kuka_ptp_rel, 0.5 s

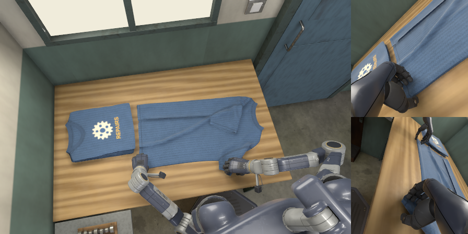R joints 46 55 -120 125 29 -56 28, 267 9 21, 0 0 -100, 41 91 0, 36, tips 15 21 125, 21 72 126, 4 72 125, -13 72 122, -28 74 110. L joints 93 18 -48 102 40 -86 -42, 378 439 19, 0 1 -100, -100 9 0, 36, tips 15 -21 124, 21 -72 125, 4 -72 125, -12 -73 121, -28 -75 109. Torso joints 519. Base. Camera 83 357 1314, 38 -8 -92, -18 -98 2

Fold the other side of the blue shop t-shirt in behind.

R: PTP_REL {A1 0.44, A2 -0.42, A3 -1.06, A4 -0.55, A5 -0.90, A6 0.73, A7 0.00}
L: PTP_REL {A1 0.22, A2 -0.62, A3 -0.04, A4 -0.31, A5 -0.32, A6 0.42, A7 -0.68}
L: GRIP(35.5)
